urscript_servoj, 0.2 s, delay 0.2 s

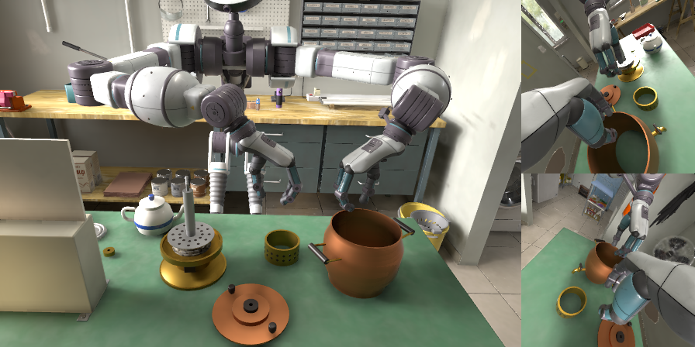R joints 110 24 -89 88 96 -54 -14, 742 131 1053, 0 1 -100, 25 97 1, 41, tips 21 28 153, 30 89 154, 6 89 154. L joints 111 59 -89 84 116 -64 -48, 770 332 1056, -1 1 -100, -38 93 2, 30, tips 21 -33 153, 30 -83 154, 6 -83 154. Torso joints 485. Base. Camera 1518 78 1482, -90 2 -43, 1 100 2
servoj([1.9159, 0.4152, -1.5462, 1.5413, 1.6733, -0.9345, -0.2357]) # right
rq_move(168) # right
set_thumb([0.021, 0.028, 0.153]) # right
set_index([0.030, 0.089, 0.154]) # right
set_middle([0.006, 0.089, 0.154]) # right
servoj([1.9324, 1.0258, -1.5559, 1.4732, 2.0185, -1.1184, -0.8455]) # left
rq_move(191) # left
set_thumb([0.021, -0.033, 0.153]) # left
set_index([0.030, -0.083, 0.154]) # left
set_middle([0.006, -0.083, 0.154]) # left
set_torso([0.485])
set_base([0.000, 0.000, 0.0000])

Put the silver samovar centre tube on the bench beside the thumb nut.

servoj([1.9835, 0.6307, -1.5991, 1.7908, 1.4928, -0.9054, 0.1593]) # right
rq_move(167) # right
set_thumb([0.022, 0.028, 0.152]) # right
servoj([1.9973, 0.9743, -1.6099, 1.6359, 1.8484, -0.9706, -0.4281]) # left
set_thumb([0.022, -0.033, 0.154]) # left
set_middle([0.005, -0.083, 0.155]) # left
set_base([0.000, 0.000, -0.0003])
